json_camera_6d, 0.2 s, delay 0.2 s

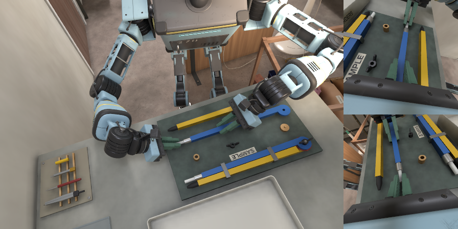R 14 99 755, 81 9 58, 28 80 -52, 8. L 176 47 765, -65 57 51, -30 -80 52, 17. Base. Camera 727, -12 -51 -85
{"right": {"position": [0.014, 0.099, 0.755], "rotation": [0.513, -0.586, -0.627, 0.280, 0.805, -0.523], "gripper": 0.008}, "left": {"position": [0.176, 0.047, 0.765], "rotation": [-0.703, -0.187, -0.686, -0.299, -0.798, 0.523], "gripper": 0.017}, "base": [0.000, 0.000, 0.000]}

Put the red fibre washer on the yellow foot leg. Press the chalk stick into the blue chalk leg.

{"right": {"position": [0.005, 0.102, 0.755], "rotation": [0.497, -0.594, -0.632, 0.287, 0.800, -0.526], "gripper": 0.000}, "left": {"position": [0.167, 0.048, 0.765], "rotation": [-0.695, -0.197, -0.691, -0.295, -0.799, 0.524], "gripper": 0.000}, "base": [0.000, 0.000, 0.000]}
